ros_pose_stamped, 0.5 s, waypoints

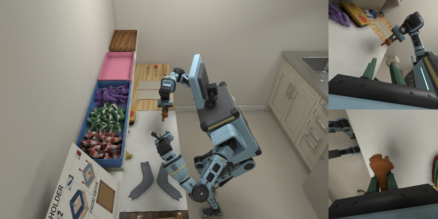R 423 -207 165, -1 2 -100, 100 -1 -1, 19. L 449 117 251, -3 -92 -38, -82 -20 54, 38. Base. Camera 518 1239 1348, -5 -78 -62, -100 5 2
right_pose: {position: {x: 0.4234, y: -0.2072, z: 0.1651}, orientation: {x: -0.712, y: -0.702, z: -0.001, w: 0.010}}
right_gripper: {position: 0.0186}
left_pose: {position: {x: 0.4489, y: 0.1175, z: 0.2511}, orientation: {x: 0.735, y: -0.390, z: 0.244, w: 0.499}}
left_gripper: {position: 0.0377}
base: {forward: 0.0000, left: 0.0000, turn_left: 0.000}

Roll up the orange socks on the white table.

right_pose: {position: {x: 0.4145, y: -0.2689, z: 0.1306}, orientation: {x: -0.712, y: -0.702, z: 0.000, w: 0.009}}
right_gripper: {position: 0.0173}
left_pose: {position: {x: 0.4519, y: 0.1537, z: 0.2322}, orientation: {x: 0.761, y: -0.469, z: 0.245, w: 0.374}}
left_gripper: {position: 0.0447}
base: {forward: -0.0001, left: 0.0002, turn_left: 0.000}
